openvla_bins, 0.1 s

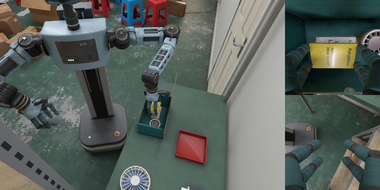R -403 110 804, 42 54 73, 15 75 -64, 38, tips 19 -27 131, 19 27 131, -19 27 131, -19 -27 131. L 72 64 1033, 15 68 72, -28 73 -63, 81, tips 19 50 133, 19 -48 133, -19 -47 133, -19 49 133. Base. Camera 911, 1 -65 -76

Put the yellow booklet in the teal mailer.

128 128 128 128 128 128 87 128 128 128 128 128 128 128 128 128 128 128 128 129 130 130 128 128 128 151 128 128 128 128 128 128 128 128 128 128 128 128 128 128 128
